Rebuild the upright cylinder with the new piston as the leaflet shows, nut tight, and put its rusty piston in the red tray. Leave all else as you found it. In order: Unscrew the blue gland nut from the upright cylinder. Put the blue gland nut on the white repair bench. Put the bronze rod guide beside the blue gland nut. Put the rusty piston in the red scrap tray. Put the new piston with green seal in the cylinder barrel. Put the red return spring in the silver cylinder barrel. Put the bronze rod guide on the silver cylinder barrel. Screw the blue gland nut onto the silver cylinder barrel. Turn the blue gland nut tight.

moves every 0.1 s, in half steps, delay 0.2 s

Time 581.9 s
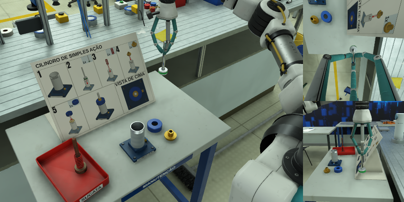C539 R515632489500600500484500599007t500490698i507505698m490505699e595583454

R463472361e495482493
R461488356
R459494352
R459496352
R459496352
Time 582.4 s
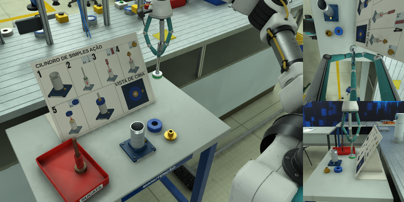C539 R508624464500600501484499599007t500490698i507505698m490505699e593577452

R461496351e458488490
R461498351e455484487
R459498352e444482483
R460498354e439484481
R462498357e438482477
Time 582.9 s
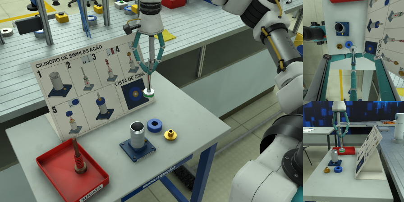C539 R500624435500600501484499599007t500490698i507505698m490505699e585575450

R465502365
R473518394
R481532427
R491530460i488493495m516490492
R496520482
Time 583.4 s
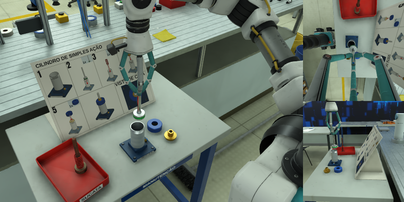C539 R493625409500600501484499599007t500490698i507505698m490505699e573570445

hold
R499500494
hold
hold
hold
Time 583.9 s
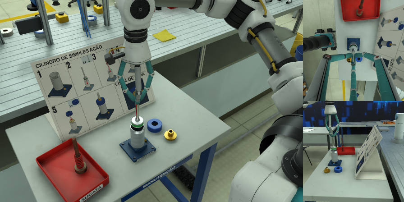C539 R492629406500600500484500599007t500490698i507505698m491505699e570572445

R501508497
R501518497
R501530497
R499538498
R499556498
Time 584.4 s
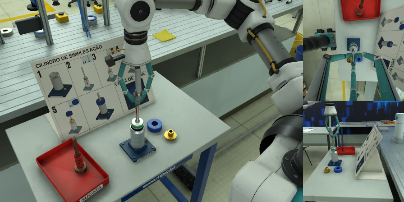C539 R492631406500600500484500599007t500490698i507505698m491505699e570573445

R498572496
R498580496e503540516
R498580496
R500566496
R500550496
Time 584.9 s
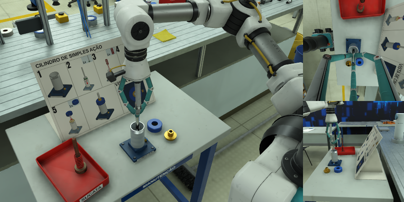C539 R492644406500600500484500599007t500490698i507505698m491505699e570579447

R500528496
hold
hold
hold
R501498497
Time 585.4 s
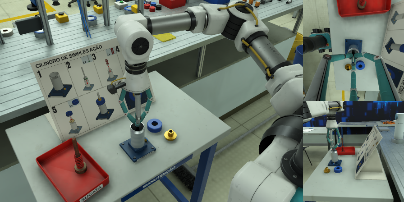C539 R492653406500600500484500599007t500490698i507505698m491505699e569583449

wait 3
R499500498
hold
hold
R501500497t500506498i494497498m508495497
Rt500501500i500500501m500500501
Rt500499500i501501500m499500500
Rt500498500i501501500m499501500
Rt500498500i501501499m499501499
Rt500497500i502501500m498501500
Rt500494500i506503500m495502500
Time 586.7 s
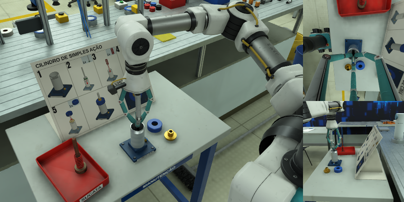C539 R492653406500600500484500599011t500488699i509506699m489506699e570584449

Ri506503501m496502501
Rt500496501m497502501
hold
Rm499501500
Ri501500500
R499480498500496500500
R499452498500492500500
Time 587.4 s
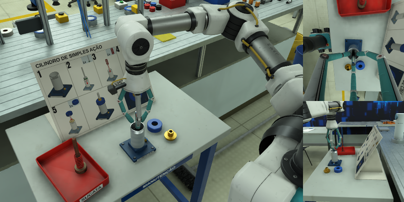C539 R492653406500600500484500599024t500481700i516509699m484509700e570584449

R498418496500486500500e505466491
R497394493500484500500e500454485
R482394484500480500500t500495500i505503500m495503500e485448476
R458416473500478500500t500493500i506504500m494504500e458460468
R429448457500476500500
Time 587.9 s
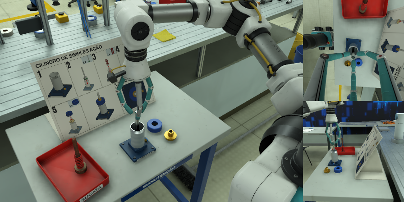C539 R492640406500600500477500597025t500481700i517509699m483510700e570579448

R404474444500476500500
R389492435502474499500t500499500m499500500
R380502430502474499500
R379506428501474502500
R379506428501476502500
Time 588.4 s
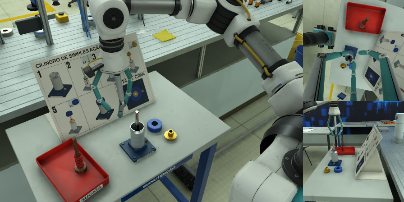C539 R476632397501600500461500592039t500474700i522513699m477513700e555573439

R385510430501476502500
R391516436501478502500
R415528450501480502500
R446540467501482502500
R475540483501486502500
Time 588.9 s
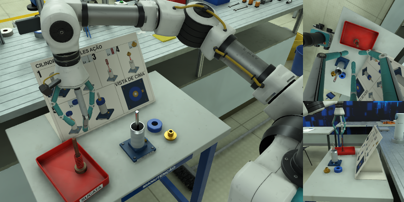C539 R452634384501600500446501584040t500474700i522513699m477513700e533576421

R491528493499490503500
hold
R501504497
hold
hold
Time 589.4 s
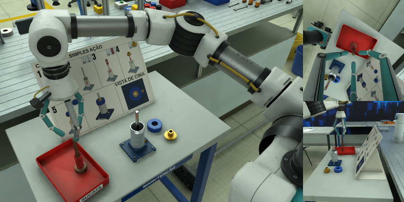C539 R447641381500600500440500580040t500474700i522513699m477513700e528580417

hold
R500526496t500503499i498498499m503498499
R500552496t500507498i492495498m508495498e499518507
R501580497t500502500i499499500m502499500e499534513
R501590497t500504499i495497499m505497499
R501596497t500497501i504502501m496502501
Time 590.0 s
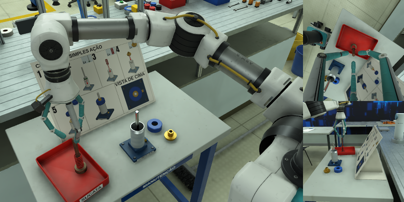C539 R447644381500600500440500580033t500477699i520511698m480511699e528581418

R500594496m497502501
R499580498
R501560497
R501536497
hold
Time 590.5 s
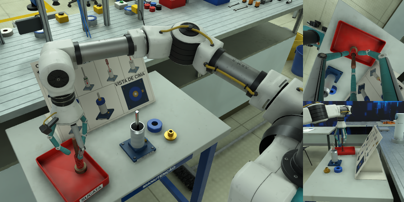C539 R447662381500600500440501580035t500476699i521512699m479512700e527590420

hold
Rt500502500i498499500m503499500
Rt500508500i494497500m505497500
Rt500505500i492496500
Rt500504500i497498500m504497500
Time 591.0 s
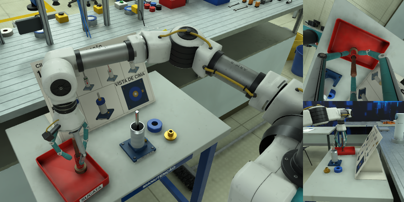C539 R447667381500600500440500580035t500476699i521512699m480512700e527592421

Rt500504500i497498500m504498500
Rt500504499i497498499m505497498
Rt500507498i491495497m510495496
Rt500508497i489494496m512493495
Rm510493496
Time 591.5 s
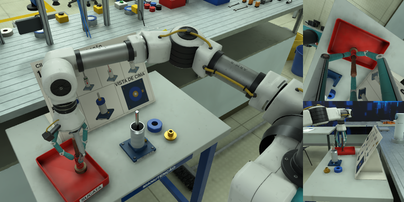C539 R447667381500600500440500580021t500484699i515508699m485509700e527592421

Rt500505498i491496497m508494497
hold
Rm508495497
hold
hold
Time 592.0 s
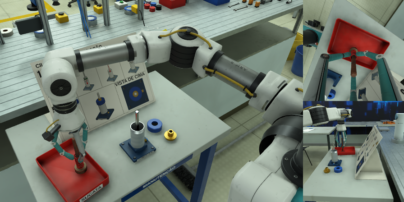C539 R447667381500600500440500580020t500484699i514508699m486508699e527592421

R501470497
R501438497
R500402496
R500382496
R498370496502500499500
R500368496
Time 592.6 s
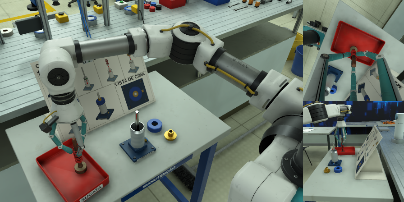C539 R447657381500600500440500580020t500484699i514508699m486508699e528588420

R500378496
R503390497
R512398502
R524404511
R556424528
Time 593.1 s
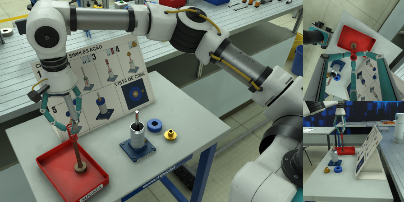C539 R447633381500600500440500580020t500484699i514508699m486508699e528576416

R585446546
R611470559e597480587
R625484566e606492593
R632492567e615502594
R633496569t500507498i489495496m510494496e616508587
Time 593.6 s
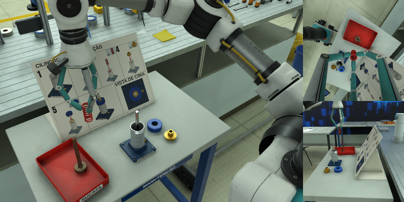C539 R461621389500600500440499580020t500484699i514508699m486508699e538569423

R627500567t500508498i488495496m512493496
R619506562t500509497i487494495
R592522545
R560536528m513493495
R530534513t500506499i490495497m511494496
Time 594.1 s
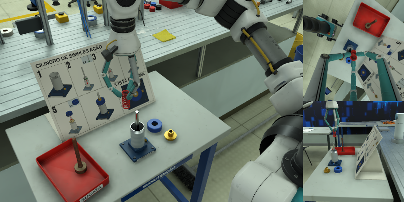C539 R487621403499600500440499580019t500485698i513508698m485508699e562570441

R512524503t500504499i492497498m509495497
hold
hold
hold
hold
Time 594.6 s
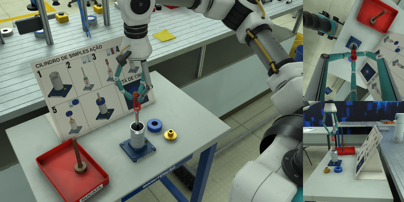C539 R492626406500600500440500580020t500484699i514508699m485508699e569574445

R500508496
R499518494
R500528496
R500534496
R501550497
R501568497e506534515
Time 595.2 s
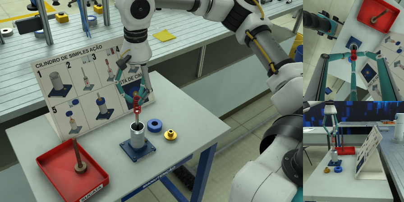C539 R493630406500600500440500580020t500484699i514508699m485508699e569575446

R499582498e505536515
R499588498
R501584497
R501576497
R500562496
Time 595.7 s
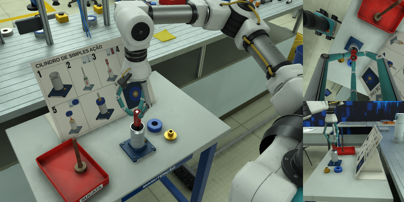C539 R493645406501600500440500580020t500484699i514508699m485508699e569581448

R500548496
R498530496
hold
R501504497i491496497
hold
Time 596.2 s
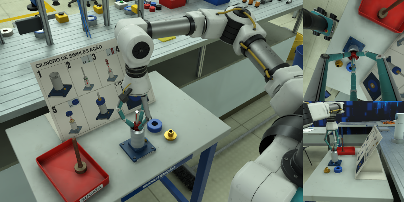C539 R493656406500600500440500580020t500484699i514508699m485508699e569588450

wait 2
Rt500502499i496498498m504497498
Rt500501500i500500501m500500501
Rt500499500i501501500m499501500
Rt500498500i501501500m499501500
Rt500498500i502501500m498501500
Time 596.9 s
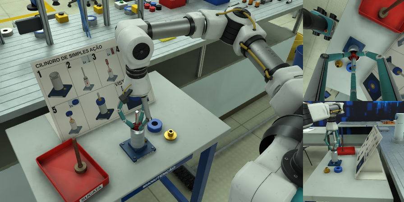C539 R493656406500600500440500580021t500484699i514508699m485508699e569588450

Rt500498500i502501500m498501500
Rt500498500
Rm498502500
Rt500497500m498502500
hold
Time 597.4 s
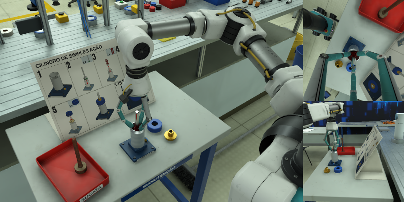C539 R493656406500600500440500580024t500482698i517510699m484509699e569588450

R500480496t500495501i502501500m496502500
R500448496t500495501m495502500
R500412496i502501500m497501501
R501384497e508446488
R512384503i502501500e520446491
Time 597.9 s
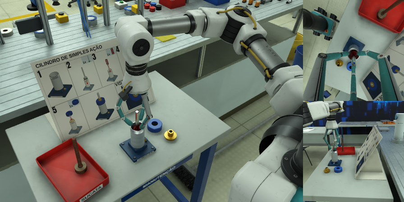C539 R493652406500600500440500580033t500477699i518511699m479512699e569587450

R536406513
R567442528t500499500
R596478541500500500500
R614512551
R620540550e629540531
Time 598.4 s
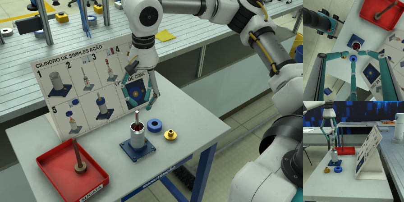C539 R499634409500600500440500580035t500476699i520512699m479512700e574578449

R607570545e620550526
R584598533e600556520
R554618520
R530630509
R512622503
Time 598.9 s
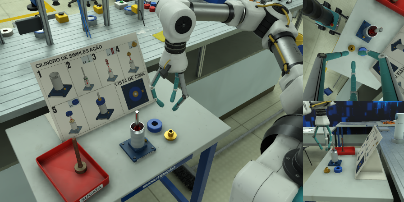C539 R520646419499600500440499580035t500476699i520512699m479512700e598586455

R504602498
R501572497
R501542497
hold
hold
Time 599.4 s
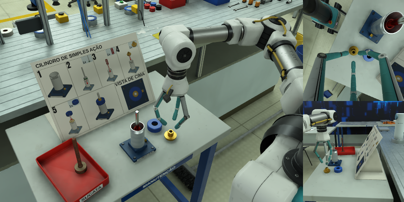C539 R522667420500600500440500580035t500475699i520512699m479512700e602597457

hold
hold
R498524496t500502501i499500501m502499500
R499546498t500502499i496498499m505497498
R499560498t500507498i490494497m511494496e505524502
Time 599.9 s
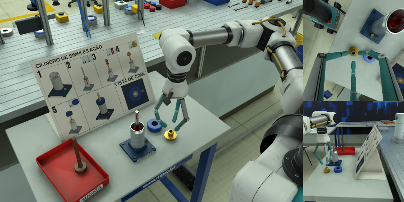C539 R523669420500600500440500580035t500476699i520512699m479512700e602598457

R499554498t500501500i501500500m500501500
R499536498i503502501
hold
hold
Rt500502500i498499500m502498500
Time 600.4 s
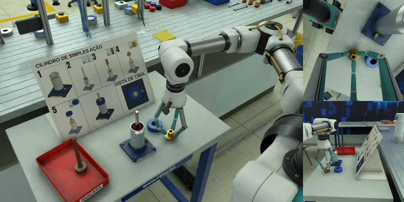C539 R522679420500600500440500580030t500478699i518511699m482511699e602602457

Rt500505500i497498500m504497500
hold
Rt500504500i497498500m504498500
Rt500504500i497498500m504498500
Rt500500501i497498500
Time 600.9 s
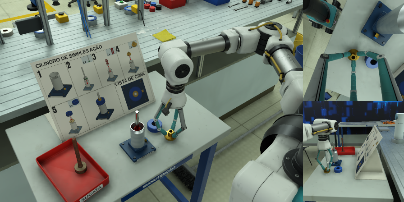C539 R522679420500600500440500580023t500483699i516509699m485509699e602602457

Rt500501500i499500500m501499500
Rt500506498i494496498m507495497
Rt500512495i488493495m514492494
Rt500514495i484491494m517490493
hold
Ri484490494
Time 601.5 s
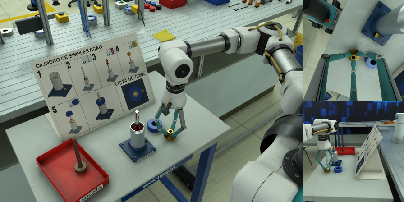C539 R522679420500600500440500580016t500486699i513508699m488507699e602602457

Rm515492494
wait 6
R500468496
R500438496
R498402496
R498376496
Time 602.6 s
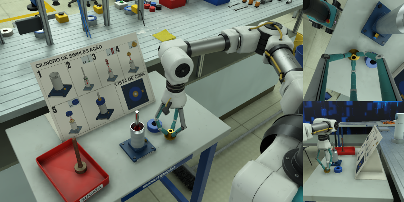C539 R522677420500600500440500580016t500486699i513508699m488507699e602602457

R501362497e503444492
R500356496e502436490
R495354493e495434489
R484358489t500511496i484490493m516493494e478436485
R463368479e456438484
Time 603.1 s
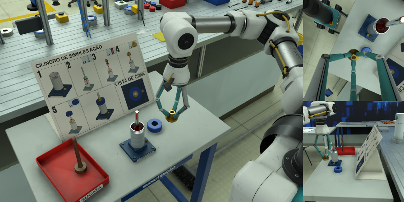C539 R522653420500600500440500580016t500486699i513508699m488507699e602592456

R437384466e426440480
R410414454e402446475
R391442445
R385472441
R388492444
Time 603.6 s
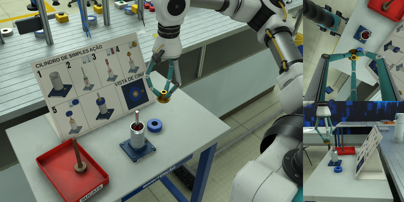C539 R511630415500600500439500580016t500486698i513508699m489507699e591579452

R414516457
R444532472
R472532486
R490520491
hold
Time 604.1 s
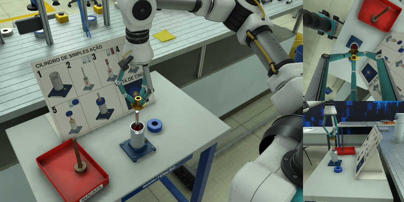C539 R493631406501600500440500580016t500486698i513508699m489507699e570576446

hold
hold
hold
R501506497
R501514497
R501522497
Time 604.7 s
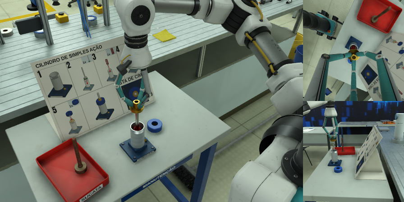C539 R492633406500600500440500580016t500486698i513508699m489507699e569577447

R501528497
R501542497e506518508
R501554497t500510497i483490493
R500562496
R500564496
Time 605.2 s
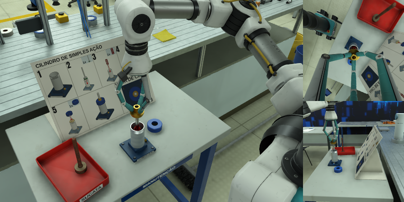C539 R493639406500600500440500580016t500486698i513508699m489507699e570580448

R500556496
R499542498
R499532498
R499524498
R501516497
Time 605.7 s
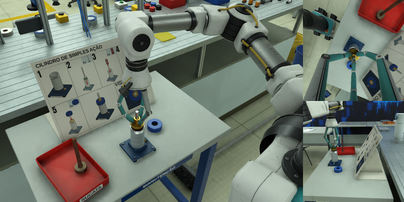C539 R493651406500600500440500580016t500486699i513508699m489507699e569585449

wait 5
Rt500505498i491495496m508496497
Rt500499500i500500501m500500501
Ri501500500m499500500
Rt500499500i501501500m499501500
Rt500498500i501501499m498501499
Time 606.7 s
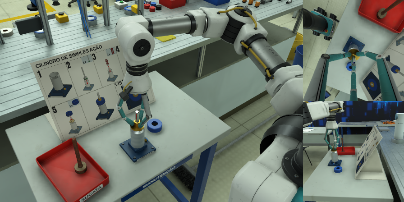C539 R493654406500600500440500580018t500485699i514508699m488508699e570587450

Rt500497500i502501500m498501500
R498498496t500495500i504502500m495503500
hold
Rm496502500
Rt500498501
hold
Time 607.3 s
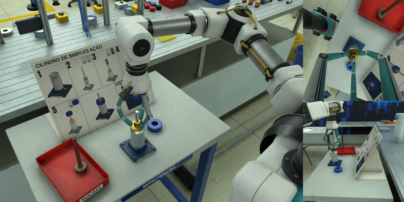C539 R493654406500600500440500580030t500479699i519511699m482511699e569587450

hold
R501480497500498500500t500494500i505503501m494503501
R501450497500494500500t500489500i510506501m489506501
R501416497500488500500t500490500
R502390499500484500500t500494500
R509392511500482500500t500499500m499501500e515450489
R521416534500480500500t500495500i505503500m495503500e538468503
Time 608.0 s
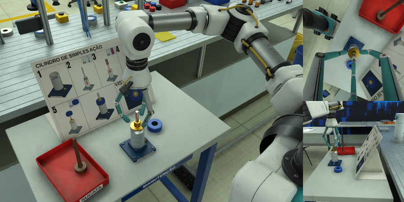C539 R493648406500600500437500578052t500467700i527516700m472516700e570585449

R539454564500478500500t500493500i507504500m494504500
R554490590500478500500
R562526602502476499500
R561556600502476499500
R551584582502476499500
